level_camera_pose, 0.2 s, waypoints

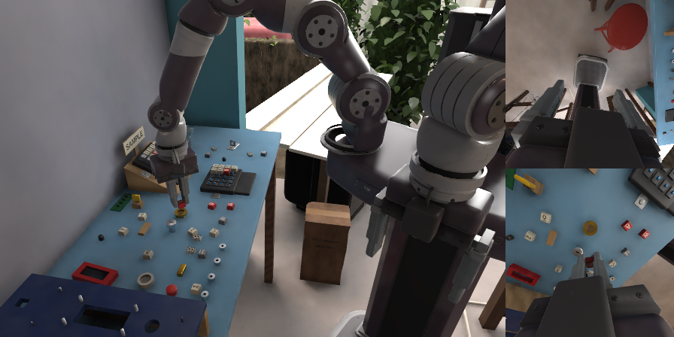R -181 500 666, 0 100 -1, 87 0 50, 17. L 199 336 305, 0 100 0, -72 0 69, 94. Base. Camera 585, -1 53 85, 100 1 0
R455625416500600499587500550017 L550584326500600500428500569094 B500500500

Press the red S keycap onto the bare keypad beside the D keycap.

R460625426501600499552500586012
